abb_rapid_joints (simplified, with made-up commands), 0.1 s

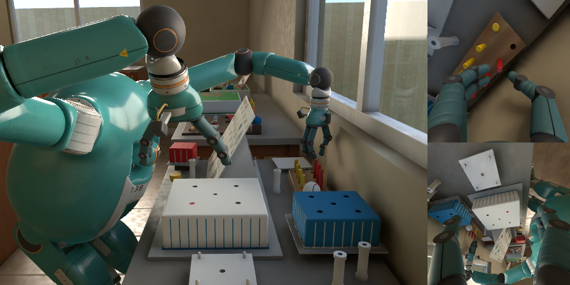R joints 103 114 -49 111 137 -93 -151, 387 -321 274, -3 42 -91, -100 -8 0, 126, tips 0 -75 146, 12 74 147, -12 74 147. L joints 132 71 -105 78 -67 79 81, 607 293 119, -1 -2 -100, 63 78 -2, 31, tips 0 24 146, 12 -23 147, -12 -24 146. Torso joints 339. Base. Camera 623 -939 474, -27 93 -26, 96 28 -2
T_ROB_R: MoveAbsJ [102.6,113.8,-49.3,111.1,137.1,-93.1,-150.8], v10, fine, tool0;
T_ROB_R: g_MoveTo 126.1;
T_ROB_R: Set_thumb [0.0,-74.9,145.6];
T_ROB_R: Set_index [11.5,73.6,146.7];
T_ROB_R: Set_middle [-11.5,73.7,146.7];
T_ROB_L: MoveAbsJ [132.2,70.7,-105.0,78.2,-67.5,79.2,81.4], v10, fine, tool0;
T_ROB_L: g_MoveTo 30.5;
T_ROB_L: Set_thumb [0.0,24.3,145.5];
T_ROB_L: Set_index [11.5,-23.0,146.9];
T_ROB_L: Set_middle [-11.5,-23.6,146.5];
Set_torso [338.9];
Set_base [0.0,0.0,0.0];

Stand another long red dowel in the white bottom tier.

T_ROB_R: Set_middle [-11.5,73.6,146.8];
T_ROB_L: MoveAbsJ [131.9,71.0,-105.2,77.8,-68.1,79.2,80.8], v80, fine, tool0;
T_ROB_L: Set_thumb [0.0,23.9,145.7];
T_ROB_L: Set_index [11.5,-23.3,146.9];
T_ROB_L: Set_middle [-11.5,-24.0,146.4];
